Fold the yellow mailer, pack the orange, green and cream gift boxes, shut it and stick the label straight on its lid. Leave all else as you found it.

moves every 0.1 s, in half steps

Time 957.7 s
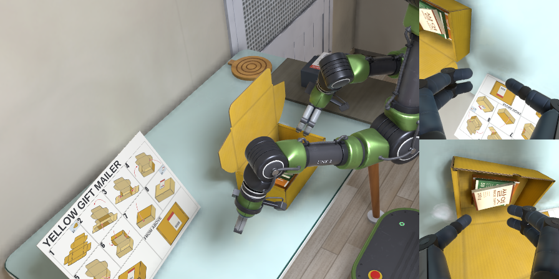C540 R536738533455589493469477408055t500464640i512536640m488535640e634699554 L487736459485583553460544420048t500533629i512468631m488468631e582702471

R502434500t500506498i500496500m500497500e498446498 L504432500e496446498
R502440500t500508498i500494499m500495499e498446498 L504440500e498448498
R502446502i500496499m500496499e500448500 L504446500e498448500
R502452502t500493500i500505500m500505500e500448500 L502452502e500448500
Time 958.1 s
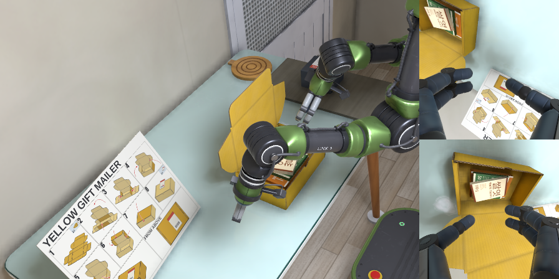C540 R536727533455589493469477408046t500470638i512532640m488532640e634690554 L487725459485583553460544419048t500533629i512468631m488468631e582693471

R502464502t500491500i500506499m500506499e502452502 L502462502e502452500
hold
R504494500
hold
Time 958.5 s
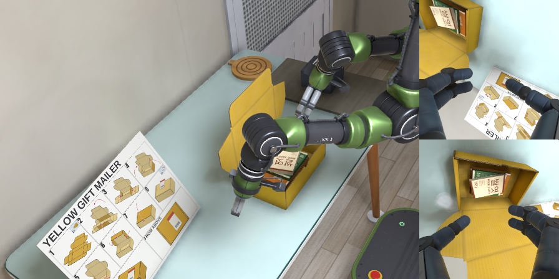C540 R536723533455589493469477408060t500461638i512538639m488538639e634683554 L487721459485583553460544420048t500533629i512468631m488468631e582686471

hold
hold
B500502500
B499508500
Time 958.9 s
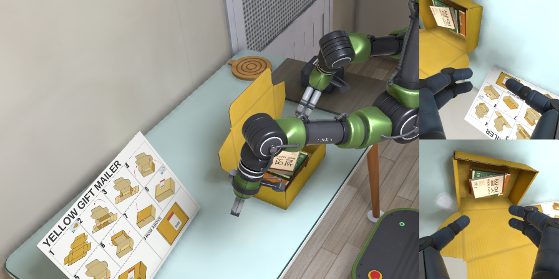C540 R536723533455589493469476408060t500461638i512538639m488538639e634684554 L487721459485583553460544419048t500533629i512468631m488468631e582687471

B498518500
B496530500
B495540500
L497504490 B494548500
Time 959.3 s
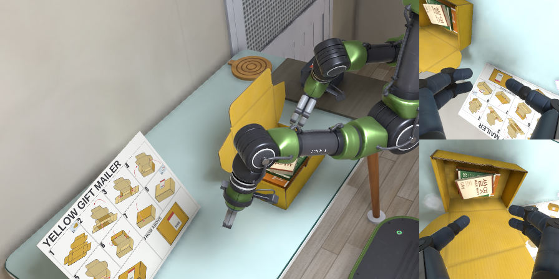C540 R529723521455589492469476408061t500461638i512538639m488538639e629684544 L481720448484584553460543419048t500533629i512468631m488468631e577687461

B493553500
B493557500
B493558500
B493557500
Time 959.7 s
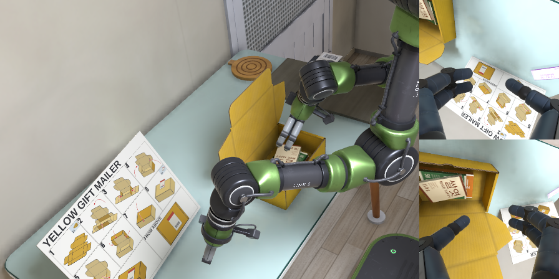C540 R517723500455589493469477408061t500461638i512538639m488538639e617684524 L468721426485583553460544420048t500533629i512468631m488468631e565686441

B493554500
B494549500
B495541500
B496532500
